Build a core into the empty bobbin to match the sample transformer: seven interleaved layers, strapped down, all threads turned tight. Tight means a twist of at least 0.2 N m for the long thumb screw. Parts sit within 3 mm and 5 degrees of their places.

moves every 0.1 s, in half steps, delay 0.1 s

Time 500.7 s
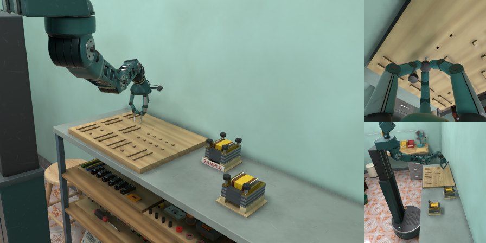C521 R453643651500600500452500412018t500482652i517510652m487507652e434585571

R500472500
R501462499
R505454494
R511454485500502500500
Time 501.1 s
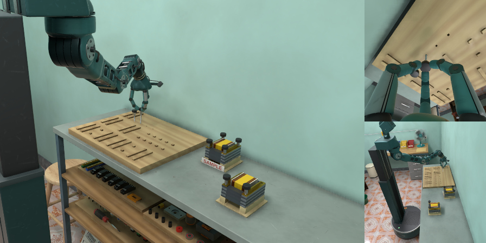C521 R454637651500600500452500412018t500482652i517510652m487507652e434585571

R526462464500504500500
R540470442499506501500
R558478420497510500500
R570484404499512499500
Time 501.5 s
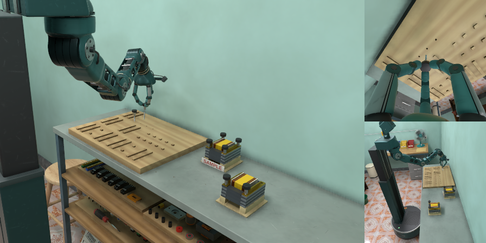C521 R460629642500600501449500414018t500482652i517510652m487507652e436591567

R577492397500514500500
R578494398499518501500
R580496399497522500500
R581496398497524500500
